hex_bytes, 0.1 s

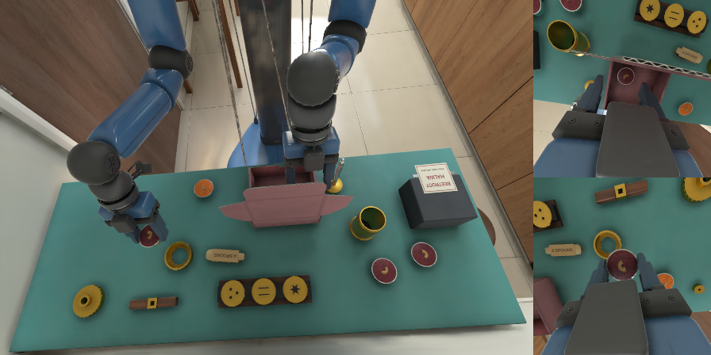R -318 560 126, 2 94 -34, -100 0 -6, 53. L 48 489 213, 2 94 -33, -100 0 -8, 65. Base. Camera 658, -8 90 42, 100 8 0

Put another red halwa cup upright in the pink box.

7766F97BA8008008007537EB6C77E88117CA77634A800800800
